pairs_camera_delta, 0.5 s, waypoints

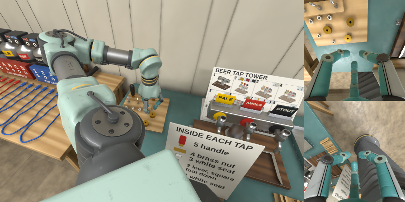R 445 330 80, 0 72 70, -97 18 -19, 24, tips 0 -20 147, 17 10 147, -17 10 146. L -9 32 677, 1 72 69, 98 -13 13, 27, tips 0 22 146, 18 -10 146, -19 -11 146. Base. Head 67 44. Camera 663, 0 -72 -70

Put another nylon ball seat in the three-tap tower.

R: position x=+1 y=+0 z=+0 grip=-1 thumb thumb_x=+0 thumb_y=+0 thumb_z=+0 index index_x=-1 index_y=+0 index_z=+0 middle middle_x=+1 middle_y=+0 middle_z=+0 | L: position x=-101 y=+31 z=+74 rotation rx=+0.1 ry=+0.9 rz=+1.2 grip=-1 thumb thumb_x=+0 thumb_y=+0 thumb_z=+0 index index_x=+0 index_y=+0 index_z=+0 middle middle_x=+0 middle_y=+1 middle_z=+0 | base forward=+0 left=+0 turn_left=+0.0 | head pan=-0.1 tilt=+0.0
